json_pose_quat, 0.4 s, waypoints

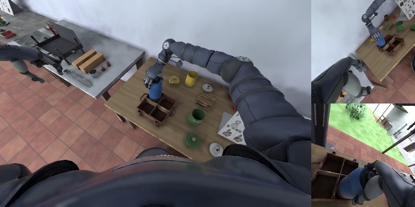R 549 -39 200, 1 -1 -100, -52 86 -2, 86, tips 15 -6 125, 21 97 126, 4 94 126, -13 90 122, -28 90 109. L 456 391 401, 0 0 -100, -64 77 0, 53, tips 15 -13 125, 24 -80 126, 7 -81 126, -10 -40 66, -22 -39 59. Base. Head -5 60. Camera 117 -4 704, 50 -4 -87, -9 -100 0
{"right": {"position": [0.549, -0.039, 0.200], "rotation": [0.002, -0.268, 0.963, -0.008], "gripper": 0.086, "thumb": [0.015, -0.006, 0.125], "index": [0.021, 0.097, 0.126], "middle": [0.004, 0.094, 0.126], "ring": [-0.013, 0.090, 0.122], "little": [-0.028, 0.090, 0.109]}, "left": {"position": [0.456, 0.391, 0.401], "rotation": [0.002, -0.342, 0.940, 0.000], "gripper": 0.053, "thumb": [0.015, -0.013, 0.125], "index": [0.024, -0.080, 0.126], "middle": [0.007, -0.081, 0.126], "ring": [-0.010, -0.040, 0.066], "little": [-0.022, -0.039, 0.059]}, "base": [0.000, 0.000, 0.000], "head": [-0.085, 1.047]}

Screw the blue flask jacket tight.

{"right": {"position": [0.549, -0.040, 0.198], "rotation": [0.001, 0.080, 0.997, -0.003], "gripper": 0.072, "thumb": [0.016, 0.025, 0.127], "index": [0.020, 0.081, 0.128], "middle": [0.005, 0.079, 0.124], "little": [-0.028, 0.091, 0.109]}, "left": {"position": [0.456, 0.390, 0.402], "rotation": [0.003, -0.342, 0.940, 0.000], "index": [0.024, -0.081, 0.126], "ring": [-0.010, -0.041, 0.065], "little": [-0.022, -0.039, 0.060]}}
